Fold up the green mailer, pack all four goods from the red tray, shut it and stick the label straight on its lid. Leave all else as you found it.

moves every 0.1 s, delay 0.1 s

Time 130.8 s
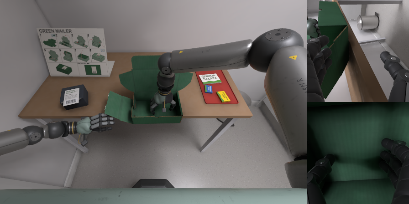C552 R509645351498600502400498497081t500449645i523548647m500548647r477548647e571541321 L440647328589534528464593499086t500549647i523444648m500446648r477445649e355567253 E500552

Rt500497500 L503486501500500505500t500496499i500504499m500502499r500503499
Rt500498500 L504487500499501505500t500493499i500506500m500504500r500505500
L505486500499502505500t500495499i500505500m500503500r500504500
L505486501499502505500t500493498i500507499m500505499r500506499
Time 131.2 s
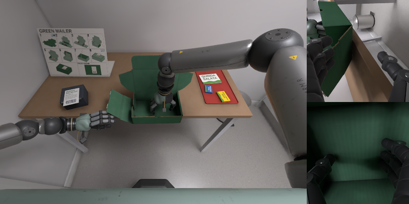C552 R510645351498600502400498497081t500449645i523548647m500548647r477548647e571541321 L441641329587541527457590499074t500543646i523451647m500452648r477451648e354563251 E500552

L505486501499502505500m500504499
L506486501499502505500t500492498i500507499m500505499r500506499
Rt500498500 L507486500499502505500t500490498i500510499m500509499r500509499
Ri500518498 L507486500499502506500t500488498i500511499m500511499r500510499
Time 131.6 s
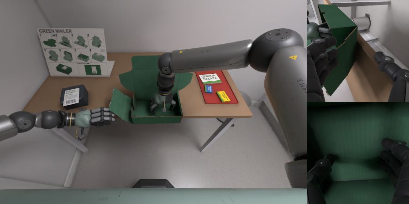C552 R510645351498600502400498497081t500450645i523548647m500548647r477548647e571541321 L444635329584548525451587499061t500536644i523458646m500458646r477459647e353560251 E500552

L509485501498502506500i500510500m500510500r500508500
Rt500499500 L511484501498502506500t500490498i500510499m500510499r500508499
Rt500502501i500506500 L510485501498502506500t500492500i500508500m500508500r500506500
Rt500508500i500490501m500499501r500499500 L500495500498502506500t500491499i500508499m500508499r500507499
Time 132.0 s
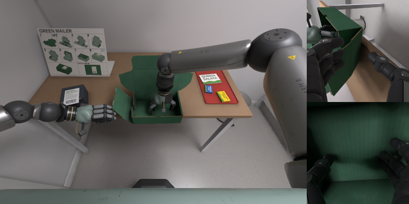C552 R509646351498600503400499497081t500447644i523565645m500546646r477546646e571541321 L447629329580556521443582499037t500525642i523471645m500470646r477471646e354559253 E500552

Rt500514500i500484502m500496501r500496500 L487506501498503506500i500506500m500506500
Rt500520500i500482502m500493501r500493500 L478515502498503507500t500492498i500507499m500507499r500506499
L476518505497503507500t500492498i500507499m500507499r500506499
L478519509497503507500i500506499m500506499r500506499
